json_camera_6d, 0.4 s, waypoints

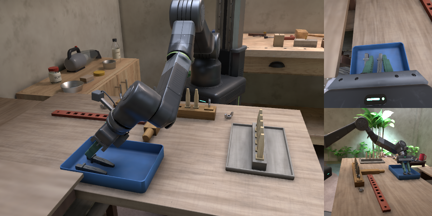R -192 117 774, -62 61 50, 29 -41 87, 26. Base. Camera 469, -4 -91 -41
{"arm": {"position": [-0.192, 0.117, 0.774], "rotation": [-0.727, -0.682, -0.076, 0.292, -0.408, 0.865], "gripper": 0.026}, "base": [0.000, 0.000, 0.000]}

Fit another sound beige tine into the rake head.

{"arm": {"position": [-0.156, 0.037, 0.747], "rotation": [-0.855, -0.486, 0.182, 0.400, -0.392, 0.829], "gripper": 0.034}, "base": [0.000, 0.000, 0.000]}
